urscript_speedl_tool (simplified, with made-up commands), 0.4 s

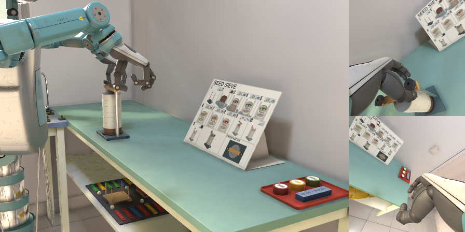R -108 175 1098, 0 100 0, 97 0 24, 21, tips 16 21 106, 17 72 107, 6 44 74. L -263 253 1842, -1 100 -1, -77 -1 -64, 42, tips 14 -18 124, 23 -76 126, 7 -76 126. Base. Camera 1273, 0 21 98, 100 0 0

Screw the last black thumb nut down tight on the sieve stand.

right: speedl(in_tool([0.000, 0.000, 0.000, 0.00, 0.00, 0.00]), a=5)
right: rq_move(197)
right: set_thumb([0.000, 0.000, 0.000])
right: set_index([0.000, 0.000, 0.000])
right: set_middle([0.000, 0.000, 0.000])
left: speedl(in_tool([-0.001, 0.000, -0.001, 0.01, 0.01, -1.28]), a=5)
left: rq_move(142)
left: set_thumb([0.000, 0.000, 0.000])
left: set_index([0.000, 0.000, 0.000])
left: set_middle([0.000, 0.000, 0.000])
set_base([0.000, 0.000, 0.000])
